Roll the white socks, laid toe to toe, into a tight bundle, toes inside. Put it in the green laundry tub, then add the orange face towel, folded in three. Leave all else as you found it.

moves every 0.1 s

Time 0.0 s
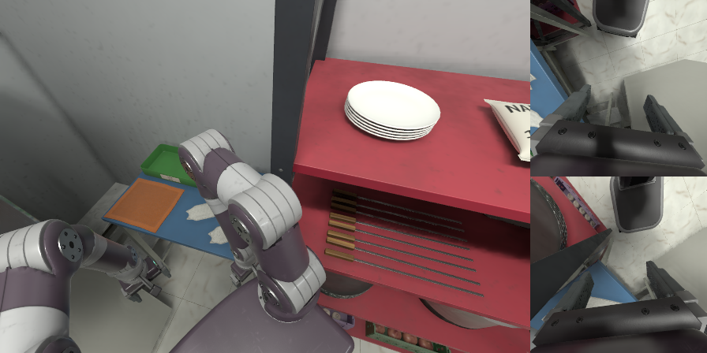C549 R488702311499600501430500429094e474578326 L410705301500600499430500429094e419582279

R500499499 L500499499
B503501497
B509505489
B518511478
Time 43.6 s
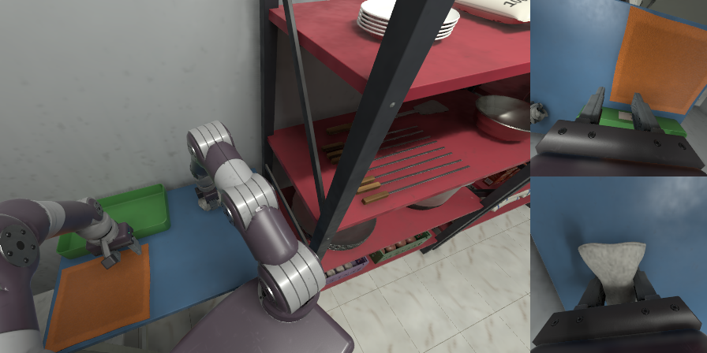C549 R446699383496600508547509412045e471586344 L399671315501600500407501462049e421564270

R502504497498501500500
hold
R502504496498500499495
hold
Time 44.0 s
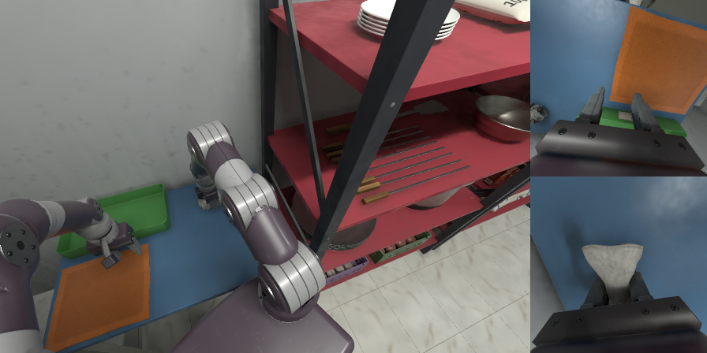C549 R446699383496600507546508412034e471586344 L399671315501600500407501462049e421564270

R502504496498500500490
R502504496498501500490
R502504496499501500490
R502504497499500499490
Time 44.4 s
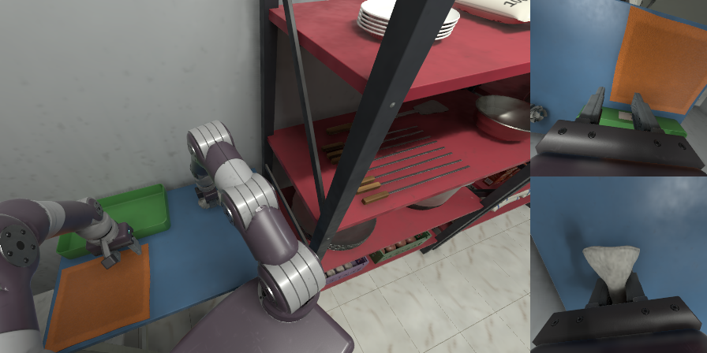C549 R446699382496600508546509412024e471586344 L399671315501600500407501462049e421564270

R502504497498500499490
R502504496498500500490
R502504496499500500490
R502504497499500500490
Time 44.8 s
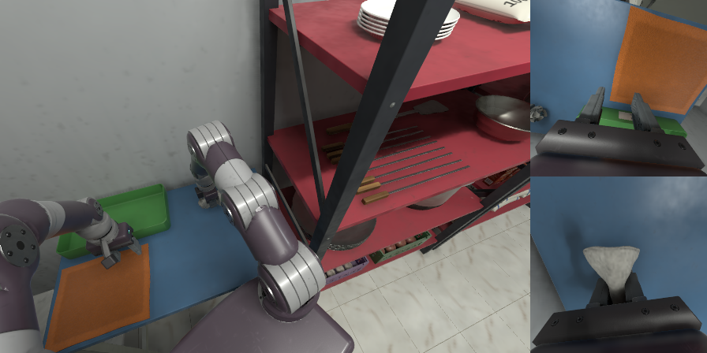C549 R446699382496600507546508412023e471586344 L399671315501600500407501462049e421564270

R502501496499500500490
R503486495
R503469495
R502457496501500500500
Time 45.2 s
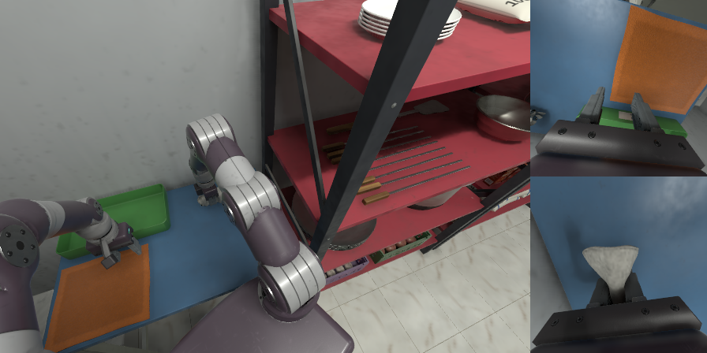C549 R447691381496600507546508412022e473580342 L400671315501600500407501462049e421564270

R502454495
R502455495501500501500
R502459496501500501500
R501474497
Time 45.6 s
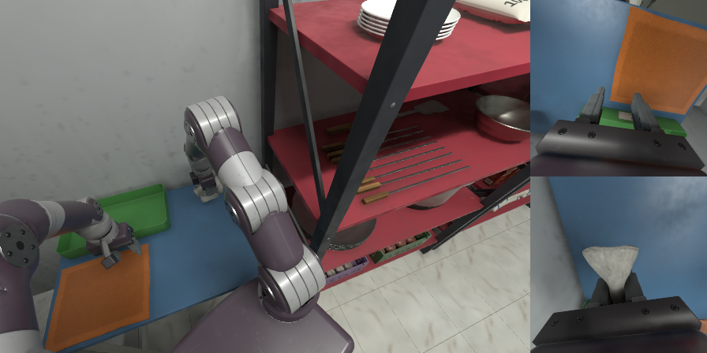C549 R448675380495599509546510412022e477566336 L400671315501600500407501462049e421564270

R500490499
hold
hold
hold
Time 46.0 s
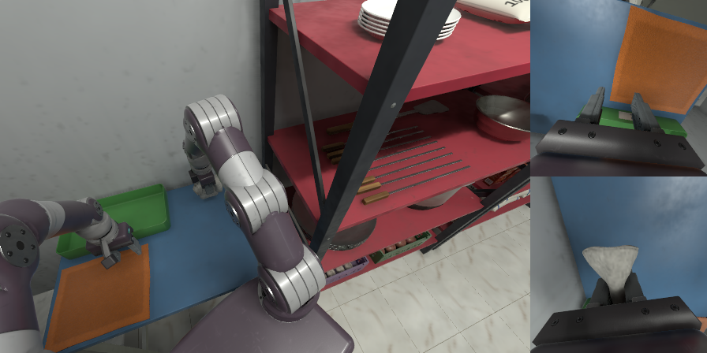C549 R448672379495600508546510412022e478565335 L400671315501600500407501462049e421564270

hold
hold
hold
hold
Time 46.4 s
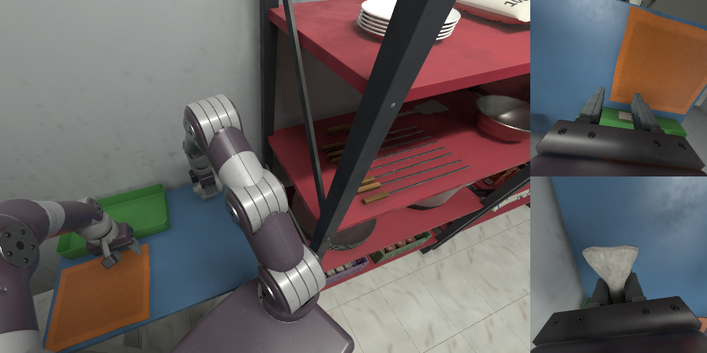C549 R448672380495600509546510412022e478565335 L400671315501600500407501462049e421564270

hold
hold
hold
hold
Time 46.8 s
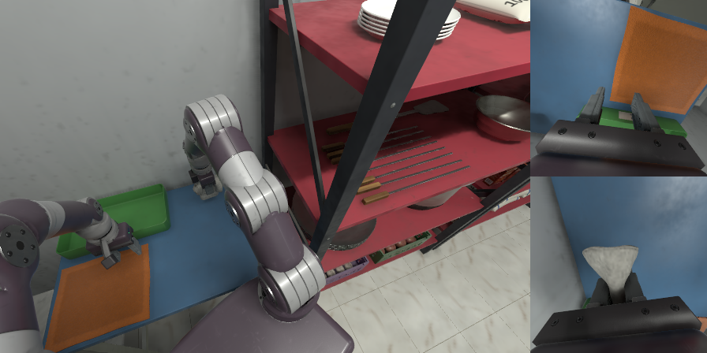C549 R448672379495600509546510412022e478565335 L400671315501600500407501462049e421564270

hold
hold
hold
hold
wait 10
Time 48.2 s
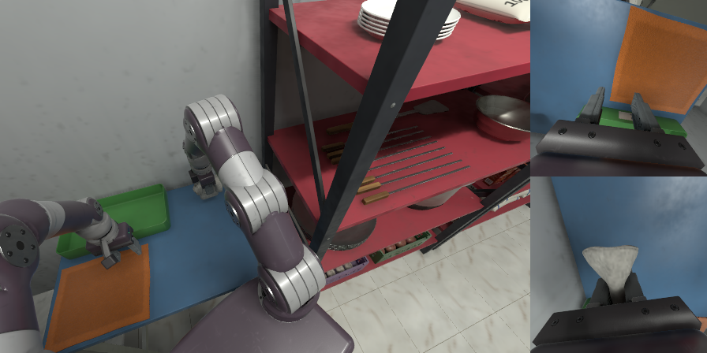C549 R448672379495600509546510412022e478565335 L400671315501600500407501462049e421564270

R482498499501515503500
R465498499501529505500
R458498499500533506500
R458498499500534507500
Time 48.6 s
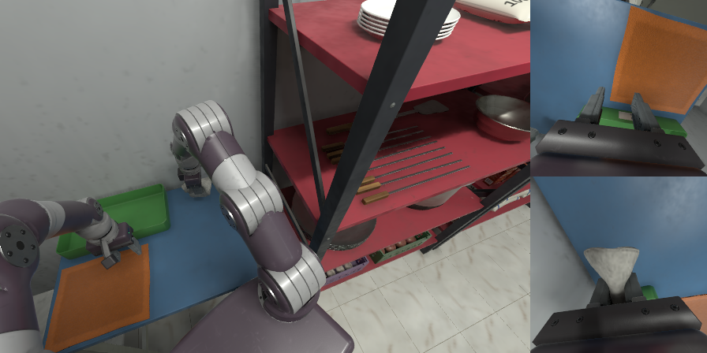C549 R436672380493599511514512402022e472568333 L400671315501600500407501462049e421564270

R458498500500534508500
R459498500500534508500
R459498500500534507500
R459498499500534507500
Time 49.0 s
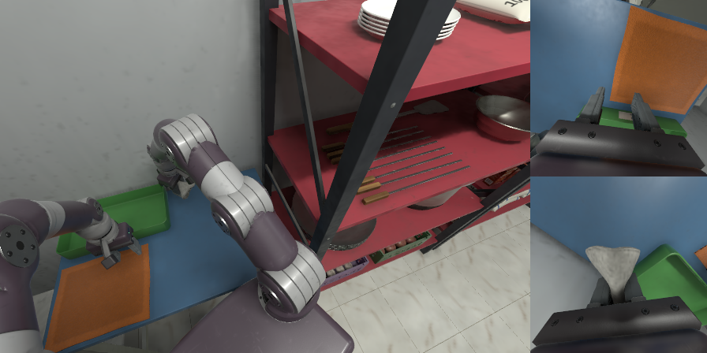C549 R417672380489598515463510408021e464575331 L400671315500600500407501462049e421564270

R459497500501534508500
R460498500501534507500
R462500500500533507500
R466503500500529507500
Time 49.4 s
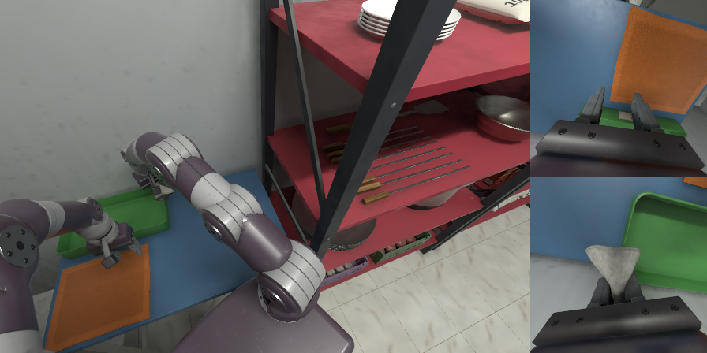C549 R400671380488597521422504438021e455585329 L400671315501600500407501462049e421564270

R476512500500520505500
R487522500500512503500
R495528500
R499531499
